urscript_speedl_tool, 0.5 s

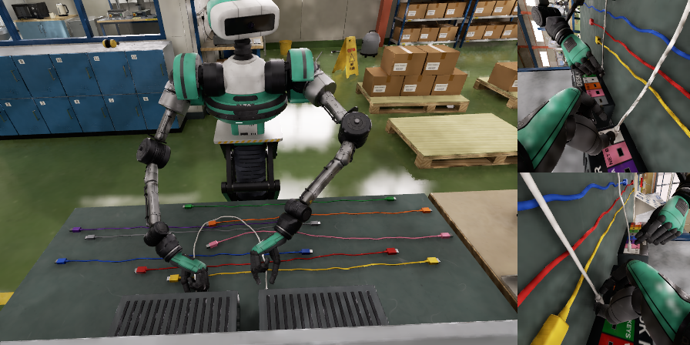R -210 782 457, 8 71 -70, 100 -1 10, 7, tips 14 31 125, 15 63 126, 6 44 74, -10 41 66, -21 39 59. L -6 730 477, 1 70 -71, 100 -1 1, 11, tips 16 -28 124, 15 -65 125, 7 -43 74, -10 -40 66, -21 -39 60. Base. Camera 795, -2 59 81, 100 3 0

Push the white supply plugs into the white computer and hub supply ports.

speedl(in_tool([0.000, 0.000, 0.001, 0.01, 0.01, 0.02]), a=5) # right
rq_move(255) # right
set_thumb([0.001, 0.010, -0.002]) # right
set_index([0.001, -0.010, -0.001]) # right
set_middle([0.000, 0.000, 0.000]) # right
set_ring([0.000, 0.000, 0.000]) # right
set_little([0.000, 0.000, 0.000]) # right
speedl(in_tool([0.000, 0.000, 0.000, 0.00, 0.00, 0.00]), a=5) # left
rq_move(225) # left
set_thumb([0.000, 0.000, 0.000]) # left
set_index([0.000, 0.000, 0.000]) # left
set_middle([0.000, 0.000, 0.000]) # left
set_ring([0.000, 0.000, 0.000]) # left
set_little([0.000, 0.000, 0.000]) # left
set_base([0.000, 0.000, 0.000])
